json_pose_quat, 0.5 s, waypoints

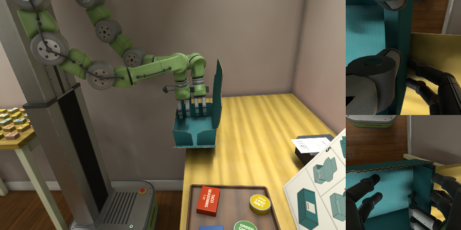R 477 72 75, 2 27 -96, 1 96 27, 88, tips 18 -48 147, 18 56 145, -18 56 145, -18 -48 147. L 550 126 26, 5 -21 -98, -4 98 -21, 7, tips 19 12 143, 18 -11 143, -18 -11 144, -18 11 143. Base. Camera 574 -867 521, -15 88 -44, 99 12 -10
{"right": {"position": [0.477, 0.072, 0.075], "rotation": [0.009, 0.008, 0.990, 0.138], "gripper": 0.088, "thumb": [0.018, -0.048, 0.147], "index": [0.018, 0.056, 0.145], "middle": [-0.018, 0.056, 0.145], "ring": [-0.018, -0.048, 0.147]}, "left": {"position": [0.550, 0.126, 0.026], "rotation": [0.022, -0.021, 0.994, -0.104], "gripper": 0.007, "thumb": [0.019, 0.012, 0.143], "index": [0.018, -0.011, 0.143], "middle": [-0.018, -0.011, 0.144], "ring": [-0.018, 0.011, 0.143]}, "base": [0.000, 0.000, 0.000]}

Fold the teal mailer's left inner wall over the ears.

{"right": {"position": [0.476, 0.073, 0.071], "rotation": [0.000, 0.008, 0.994, 0.112], "gripper": 0.071, "thumb": [0.019, -0.047, 0.147], "index": [0.018, 0.039, 0.148], "middle": [-0.018, 0.038, 0.148], "ring": [-0.018, -0.047, 0.147]}, "left": {"position": [0.549, 0.126, 0.022], "rotation": [0.019, -0.023, 0.994, -0.105], "gripper": 0.005, "thumb": [0.019, 0.011, 0.143], "index": [0.018, -0.010, 0.143], "middle": [-0.018, -0.007, 0.142], "ring": [-0.018, 0.009, 0.143]}}
